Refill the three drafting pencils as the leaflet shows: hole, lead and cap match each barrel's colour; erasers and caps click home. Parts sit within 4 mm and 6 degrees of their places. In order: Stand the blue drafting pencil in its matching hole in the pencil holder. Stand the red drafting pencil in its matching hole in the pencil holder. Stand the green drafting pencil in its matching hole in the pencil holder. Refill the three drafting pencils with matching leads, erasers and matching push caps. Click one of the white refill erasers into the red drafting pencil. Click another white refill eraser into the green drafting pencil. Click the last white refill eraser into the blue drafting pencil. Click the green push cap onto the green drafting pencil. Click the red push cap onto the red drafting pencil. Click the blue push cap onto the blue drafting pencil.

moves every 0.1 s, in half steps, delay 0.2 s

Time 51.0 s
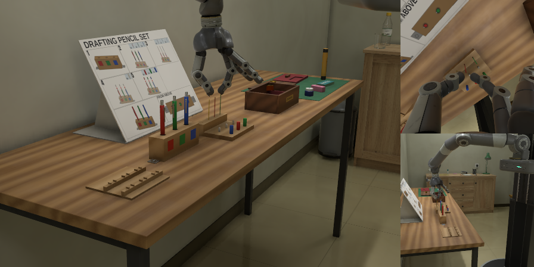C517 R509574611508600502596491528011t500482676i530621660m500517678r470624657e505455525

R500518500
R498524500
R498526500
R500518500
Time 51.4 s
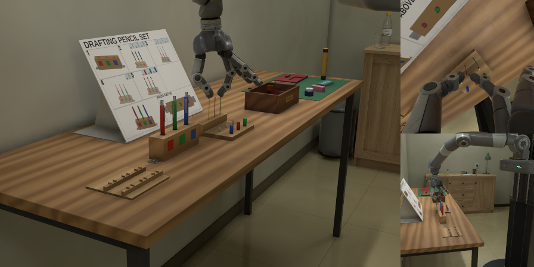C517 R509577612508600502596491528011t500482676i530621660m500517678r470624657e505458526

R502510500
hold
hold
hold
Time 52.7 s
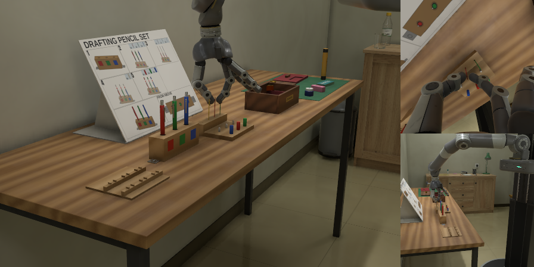C517 R509581612508600502596491528004t500486676i530621660m500513678r470624657e505460526

Rm500498500
hold
hold
R500494500
R500486500
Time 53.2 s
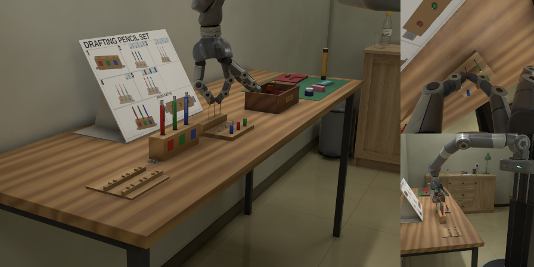C517 R509581612508600502596491528001t500487676i530621660m500511678r470624657e505460526

R500464500
R500442498
R496424491
R491414479
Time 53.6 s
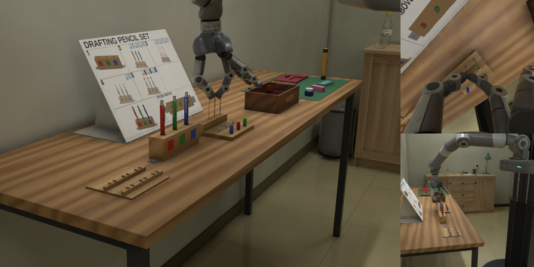C517 R509573612508600503596491528001t500487676i530621660m500511678r470624657e505454525

R479410458
R466410429e473430424
R456416409
R449426396
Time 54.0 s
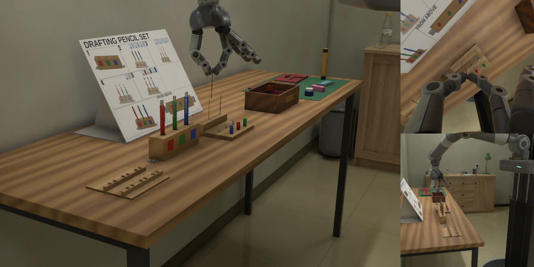C517 R505554602508600503596492528001t500487676i530621660m500511678r470624657e500439513

R449450394
R446474393
R446490393
R446496393
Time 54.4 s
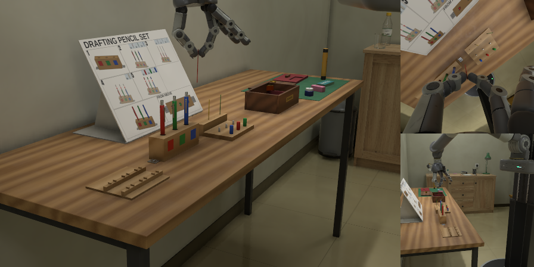C517 R493542579508600503596492528001t500487676i530621660m500511678r470624657e496426491

R449500394
R451500396
R456502407e501492426
R461500422e502496440
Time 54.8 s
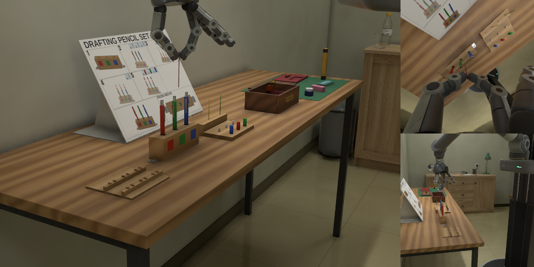C517 R480541553508600503596491528001t500487676i530621660m500511678r470624657e496421471

R475500450
R487500476
R496500493
R500500498
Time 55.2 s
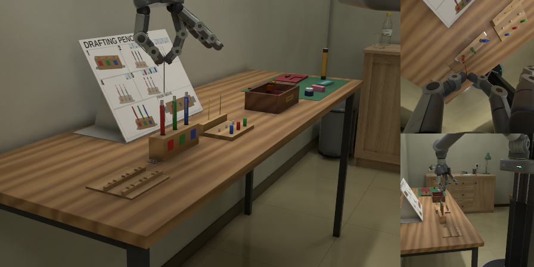C517 R476541544508600503596491528001t500487676i530621660m500511678r470624657e496421462

hold
hold
hold
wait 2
R498504500
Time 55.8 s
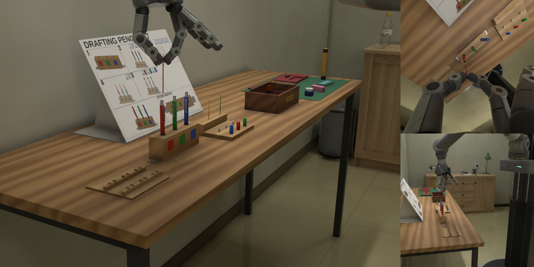C517 R476542543508600502596491528001t500487676i530621660m500511678r470624657e496421462

R497506503
R497510505
R497512505
R498510502
R498508502
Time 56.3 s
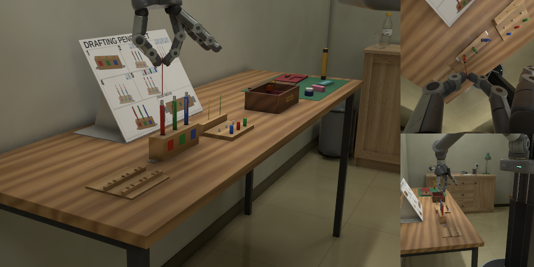C517 R475543544508600502596491528001t500487676i530621660m500511678r470624657e495422463

R500510500
R502514500
R502514500
R500516500
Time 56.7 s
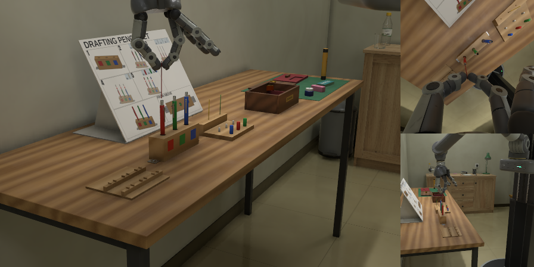C517 R475546544508600502596491528001t500487676i530621660m500511678r470624657e495424464

R500522500
R500532500502500500500
R498542500
R498546498502500498500
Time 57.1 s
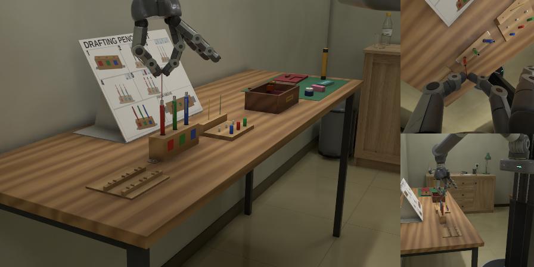C517 R475550544509600503596491528001t500487676i530621660m500511678r470624657e493427464

R500544500
R500538500502500500500
R500526500502500500500
R500512500
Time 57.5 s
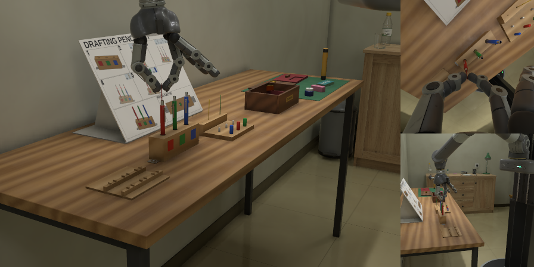C517 R475560544510599504595489528001t500487676i530621660m500511678r470624657e491434466

hold
R500500500
hold
hold
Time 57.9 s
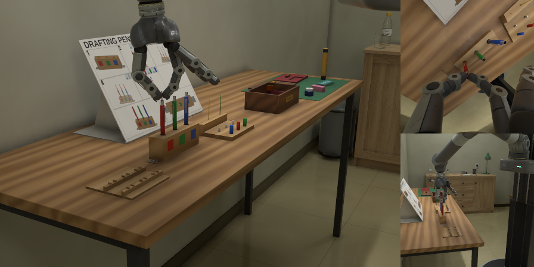C517 R475563544510599504595489528001t500487676i530621660m500511678r470624657e490435466

hold
Rt500494500m500505500
R500498500
R500492502
R503484505
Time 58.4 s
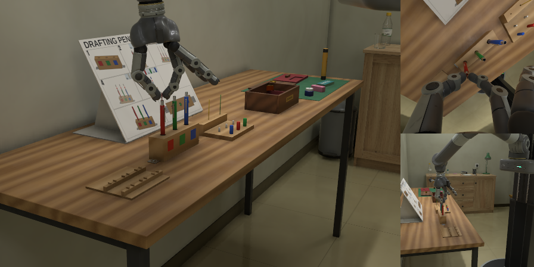C517 R475563544510599504595489528008t500483676i530621660m500514678r470624657e491435466

R513482522500498500500m500501500
R523482542500494500500
R535490570500490500500
R546496592498488500500
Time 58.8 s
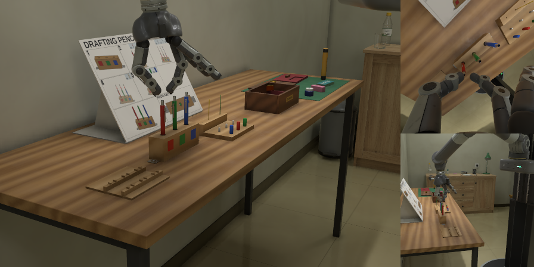C517 R478559551510599505594489531012t500481676i530621660m500516678r470624657e491433469

R555500603498486500500e504514583
R556500607500486502500e507516580
R555500605500486502500e513516587
R555498605498486500500e517518590
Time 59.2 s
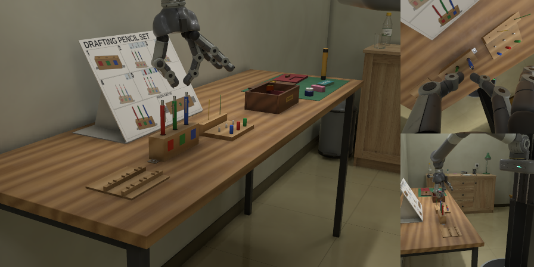C517 R490559574509599505591490541012t500481676i530621660m500516678r470624657e492435486

R556500607500488500500
R556502607500488502500
R555512605500486502500
R555528603500486502500
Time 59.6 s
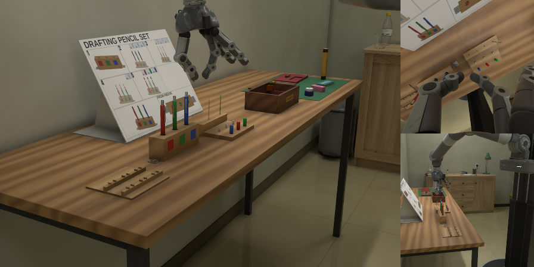C517 R501559595508600504586491549012t500481676i530621660m500516678r470624657e497440507

R549554594500488502500
R542570579502490502500
R527558549502494502500
R511534524502496502500
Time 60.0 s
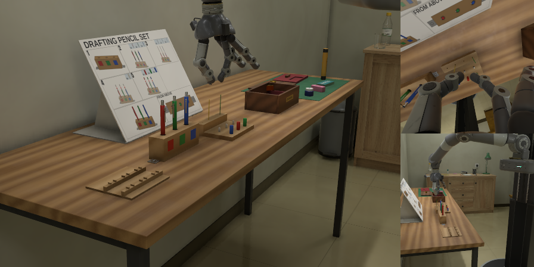C517 R513571617507600504581492558012t500481676i530621660m500516678r470624657e506452527

R502514508
R500506500
hold
hold
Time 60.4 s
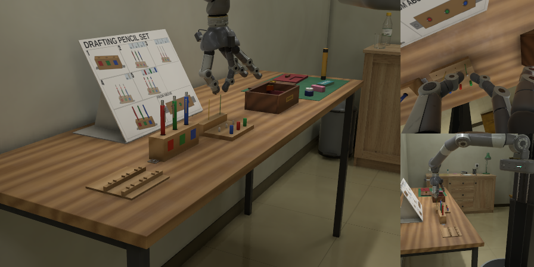C517 R514574619507600505580492559012t500481676i530621660m500516678r470624657e509456530

hold
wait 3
R500504500
R498510500
R498516500
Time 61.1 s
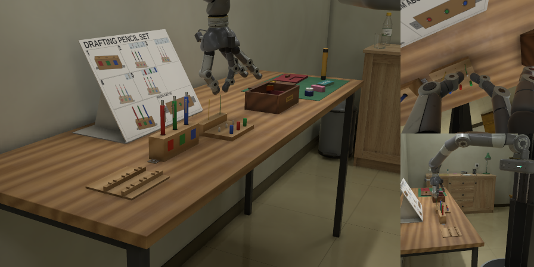C517 R514574619507600505580492559012t500481676i530621660m500516678r470624657e508456530

R500522500
R500524500
R500520500
R500512500
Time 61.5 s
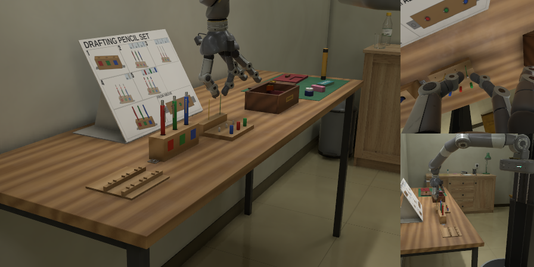C517 R513578619507600505580492559012t500481676i530621660m500516678r470624657e509460531

hold
hold
hold
Rt500502500m500498500
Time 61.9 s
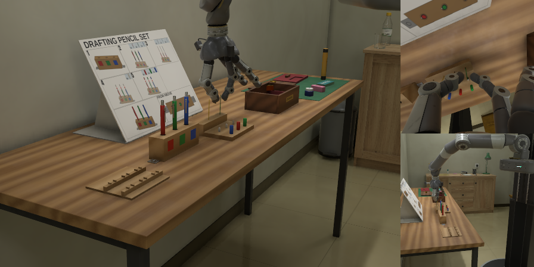C517 R513581619507600505580492559009t500482676i530621660m500515678r470624657e509461531

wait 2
Rt500502500m500498500
Rt500502500
Rt500502500
Rt500503500m500498500
Rt500503500
Rm500498500
Rm500498500
hold
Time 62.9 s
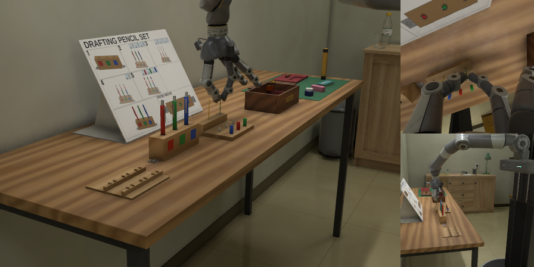C517 R513581619507600505580492559002t500486676i530621660m500512678r470624657e509461531

hold
R500494500
R500484498
R500462498
R497440495
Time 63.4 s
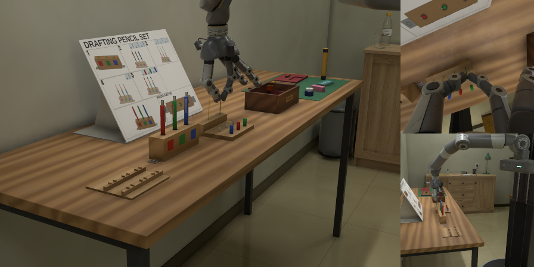C517 R513579619507600505580492559001t500487676i530621660m500511678r470624657e509460531

R489424478
R479414458
R466408429
R455410405
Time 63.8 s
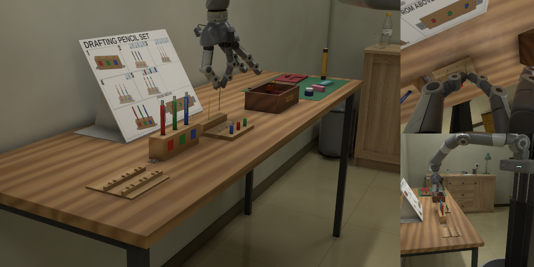C517 R512566616506600506580492559001t500487676i530621660m500511678r470624657e505447524

R451418394
R450428392
R450452392e481454400
R448474392
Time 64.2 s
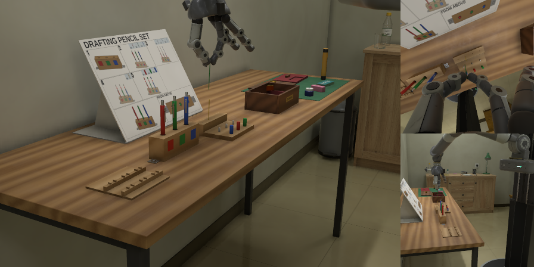C517 R501545592506600506580491559001t500487676i530621660m500511678r470624657e499428501

R446490393
R449498394
R455502403
R462502420
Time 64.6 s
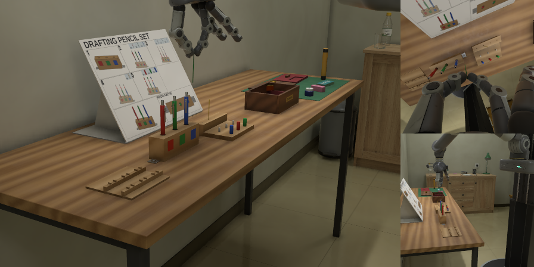C517 R489541569506600506580491559001t500487676i530621660m500511678r470624657e496422480

R475500448
R486500474
hold
hold
